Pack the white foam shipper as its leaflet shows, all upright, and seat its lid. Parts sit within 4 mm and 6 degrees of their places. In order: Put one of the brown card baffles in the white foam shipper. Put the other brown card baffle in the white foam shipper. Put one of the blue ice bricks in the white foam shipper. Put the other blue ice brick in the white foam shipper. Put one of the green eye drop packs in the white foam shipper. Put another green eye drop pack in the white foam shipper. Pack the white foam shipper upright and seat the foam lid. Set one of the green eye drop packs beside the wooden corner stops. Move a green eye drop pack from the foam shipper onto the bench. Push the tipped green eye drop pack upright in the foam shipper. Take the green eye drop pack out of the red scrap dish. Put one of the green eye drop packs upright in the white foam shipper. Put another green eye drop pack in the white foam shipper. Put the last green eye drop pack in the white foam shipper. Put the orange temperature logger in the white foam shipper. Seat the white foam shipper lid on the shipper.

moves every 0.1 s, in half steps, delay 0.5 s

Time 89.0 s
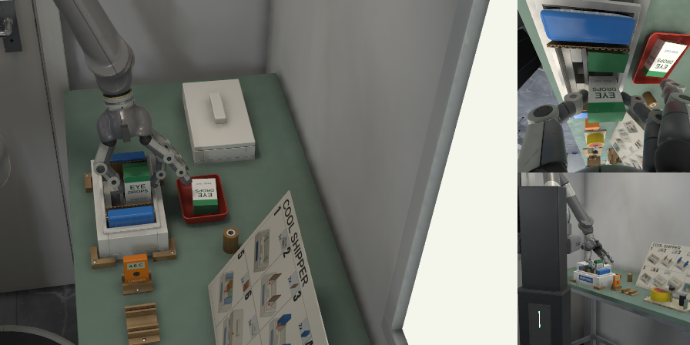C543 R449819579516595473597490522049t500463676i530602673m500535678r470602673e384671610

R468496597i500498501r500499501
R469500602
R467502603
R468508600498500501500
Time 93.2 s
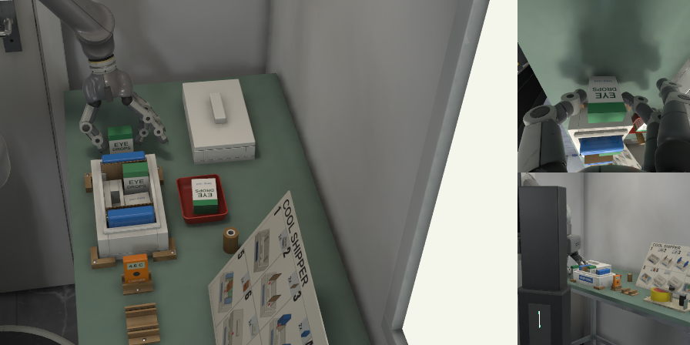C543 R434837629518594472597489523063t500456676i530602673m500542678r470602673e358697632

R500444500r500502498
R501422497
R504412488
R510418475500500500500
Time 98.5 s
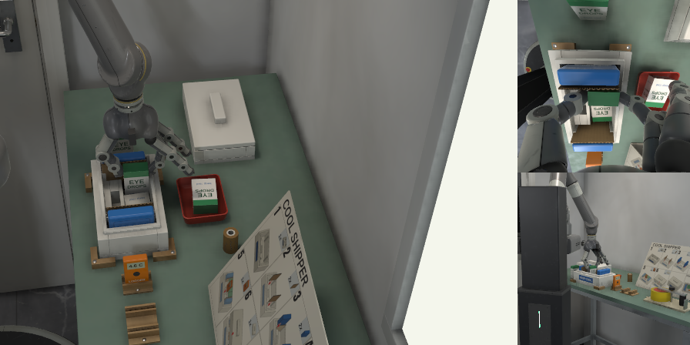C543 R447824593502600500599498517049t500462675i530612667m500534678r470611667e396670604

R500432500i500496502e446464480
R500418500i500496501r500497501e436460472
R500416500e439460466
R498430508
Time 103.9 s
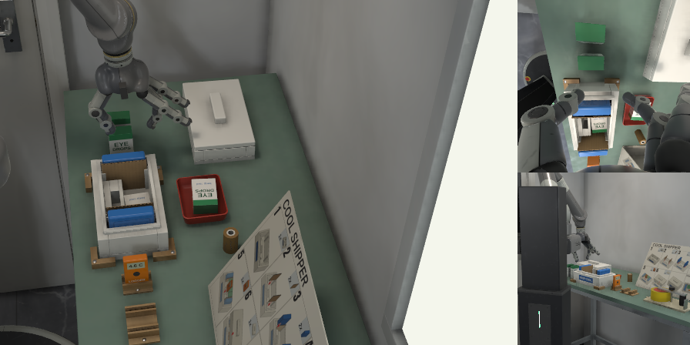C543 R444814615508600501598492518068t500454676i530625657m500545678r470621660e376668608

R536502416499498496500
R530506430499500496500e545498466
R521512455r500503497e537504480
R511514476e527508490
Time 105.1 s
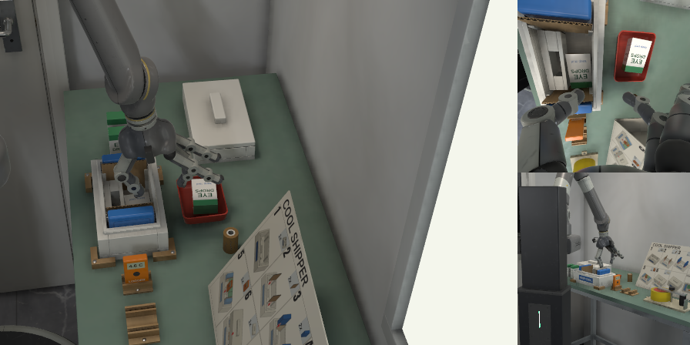C543 R462816573515599503597485520068t500453676i530625657m500545678r470619662e405662588

R503546501
R500546500
R497540499e539522494
R497528499e527518497
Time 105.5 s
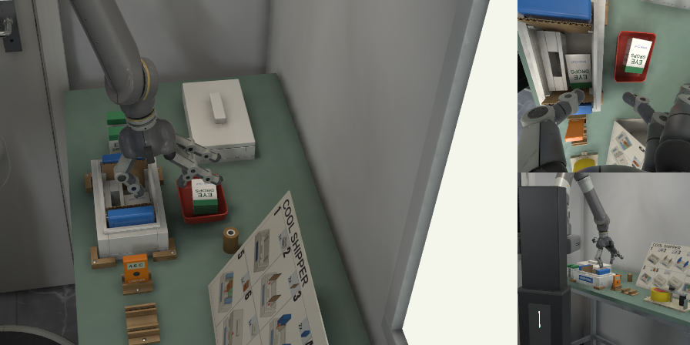C543 R462817574515599503597484520068t500453676i530625657m500545678r470618663e406663588

R500518500e518512498
R500514500e512510500
R500512500e511510502
hold
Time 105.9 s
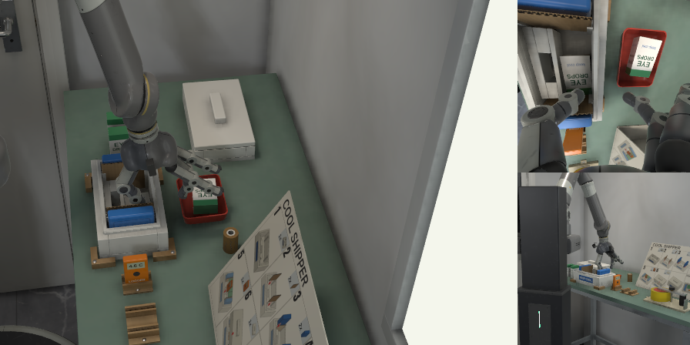C543 R462826574515599503597485520068t500453676i530625657m500545678r470619662e414668587

R507508503t500496502
Rt500495502
Rt500494502
Rt500492503
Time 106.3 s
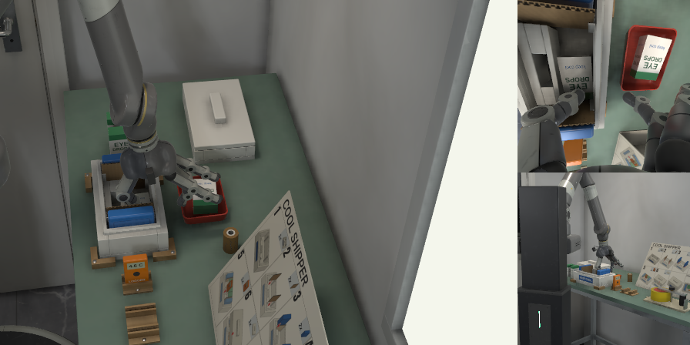C543 R462831573515599503597485520067t500455675i530625657m500545678r470619662e419671587

Rt500491503
R507504507501498494500t500490503
R506502513
R504504521t500490502
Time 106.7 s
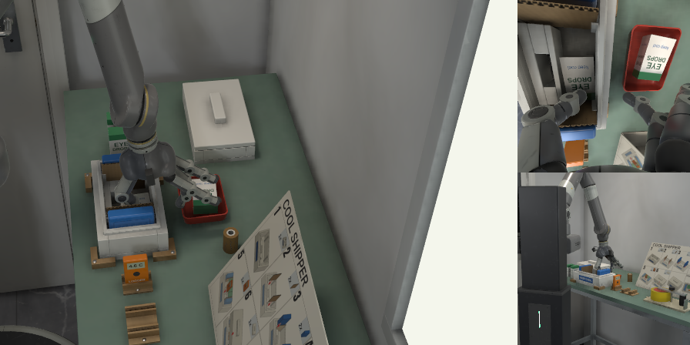C543 R461831573513599503597487519064t500458674i530625657m500545678r470619662e419671586

R501504528t500489502
R500504533t500489502
R500504533
R500504533t500490502
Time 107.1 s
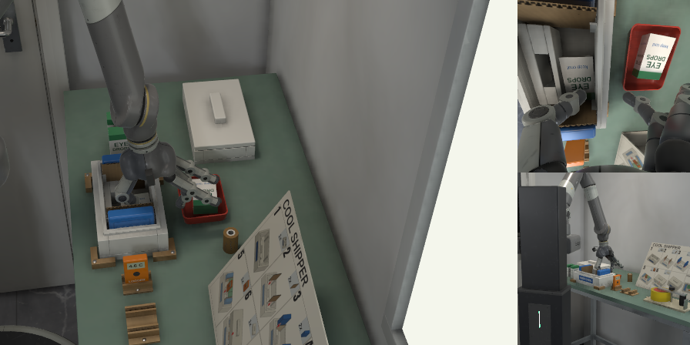C543 R461831573513599503597486518065t500457675i530625657m500545678r470619662e419671586

R500506533
R500506536
R500506536
R500506533t500492501
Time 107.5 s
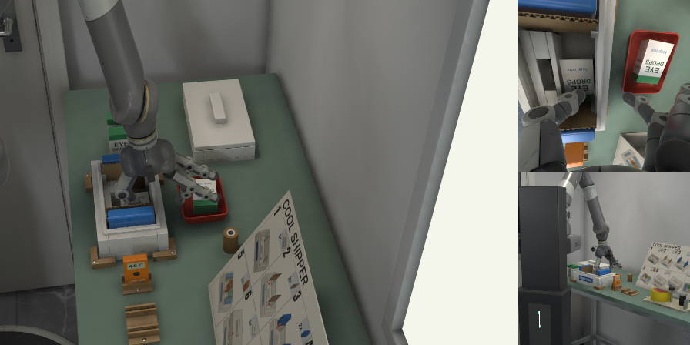C543 R461831576513599502597486520067t500454676i530625657m500545678r470619662e418671588

R501506531t500493501
hold
R503504519t500494501
hold
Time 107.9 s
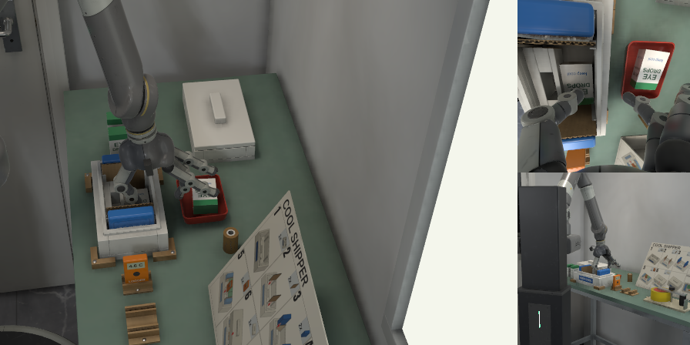C543 R460831580513599502597486518069t500452676i530625657m500545678r470619662e416671591

Rt500495501
R505504518
R505504523t500496501
R507504529
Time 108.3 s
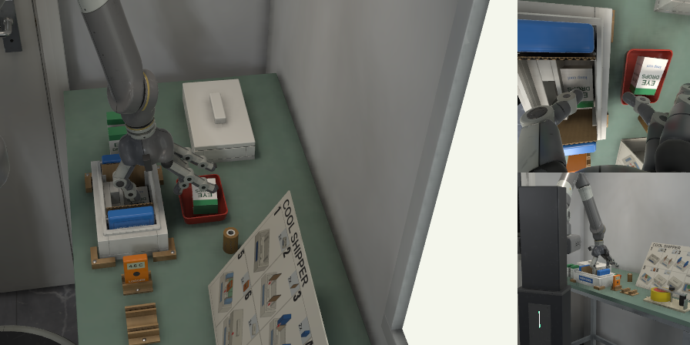C543 R459831583513599502598487517070t500451676i530625657m500545678r470619662e414671593

R508504533
R508504533t500497501
R509502532t500498501
R508502531t500499501
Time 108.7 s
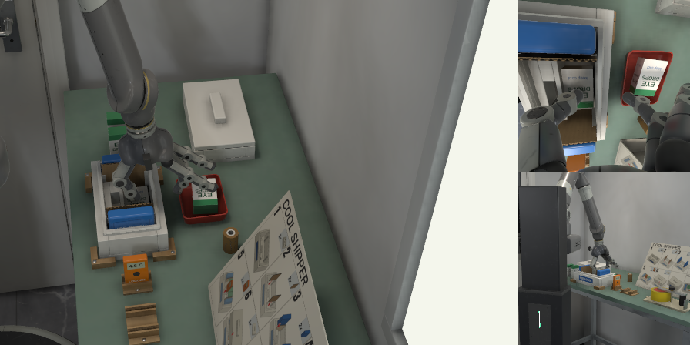C543 R459831584513599502597487519070t500451676i530625657m500545678r470619662e414671593

Rt500500501
Rt500501501
Rt500502501
Rt500503500
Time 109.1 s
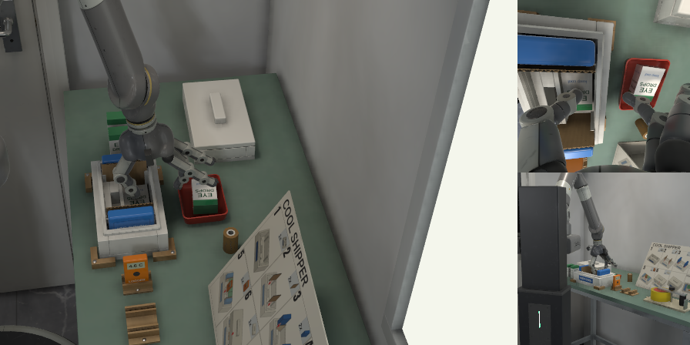C543 R459831587513599502597487521071t500450676i530625657m500545678r470619662e412672596

hold
R507496507t500504500
R507490503t500504500
R507488486
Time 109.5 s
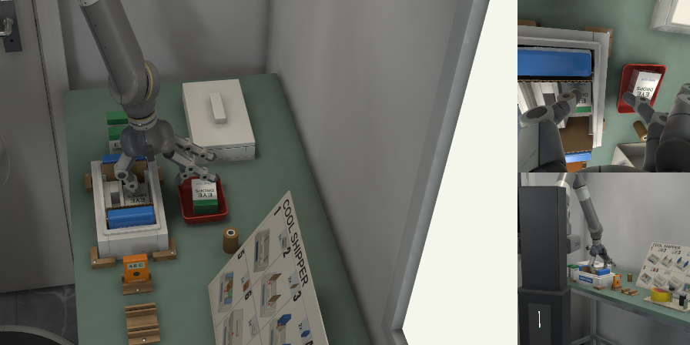C543 R459831590513599502597487521072t500450676i530625657m500545678r470619662e410673598

R508488468t500501500
R510494457
R511498455
R511500455
R509502456
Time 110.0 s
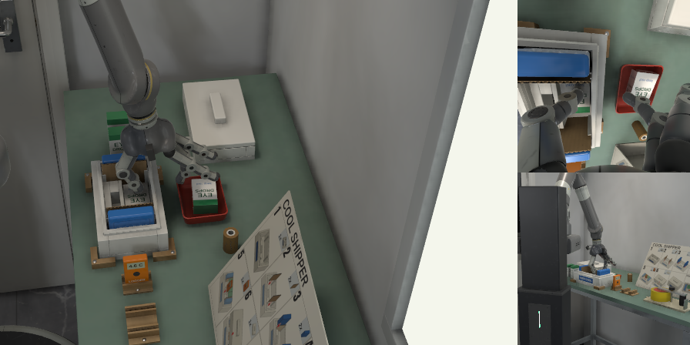C543 R460830590514599503597486520069t500452676i530625657m500545678r470619662e410672597

R507508464
R505516475
R503522486
R501526494
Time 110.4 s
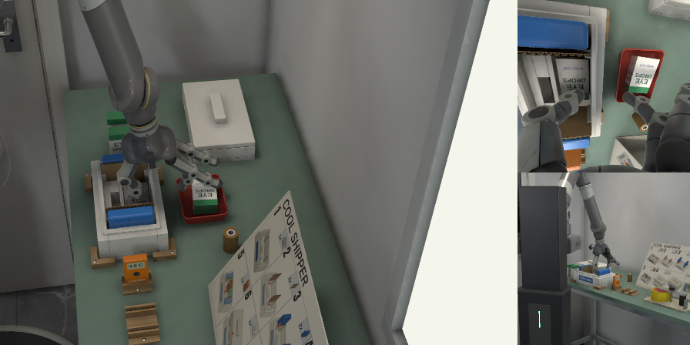C543 R462829582515599503597484520068t500453676i530625657m500545678r470619662e414669590

R500524500
R500520500
hold
R500502500
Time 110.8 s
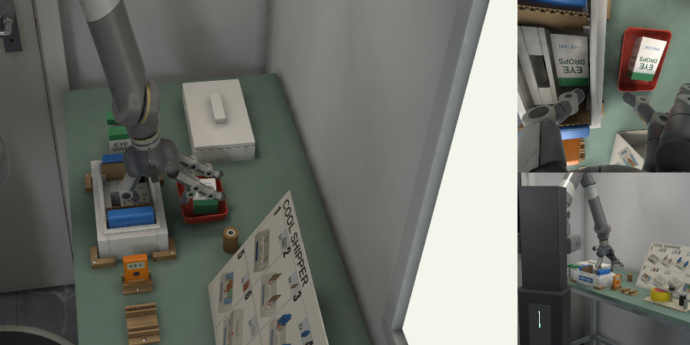C543 R463831574515599503597484520068t500453676i530625657m500545678r470619662e420670584

R500500500
hold
hold
R499500506
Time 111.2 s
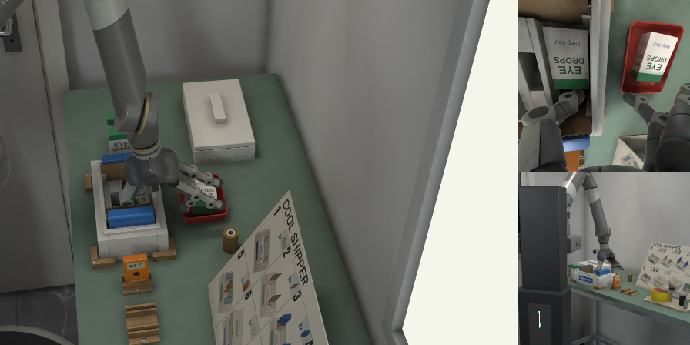C543 R464836573515599503597484520068t500453676i530625657m500545678r470619662e424674585

R497500509
R496500512
R496500512
R496500512
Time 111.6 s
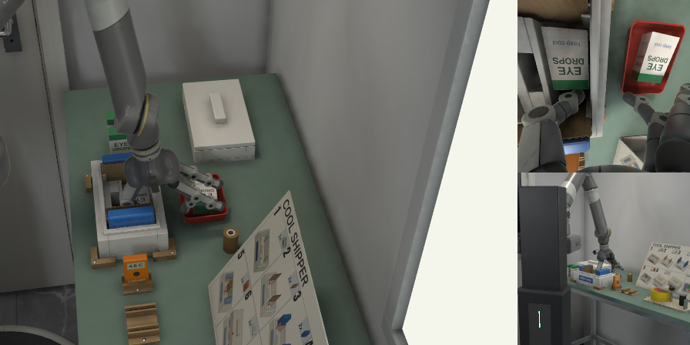C543 R464836573515599503597484520068t500453676i530625657m500545678r470619662e424674586

R495500511
R497500509t500500499
hold
hold
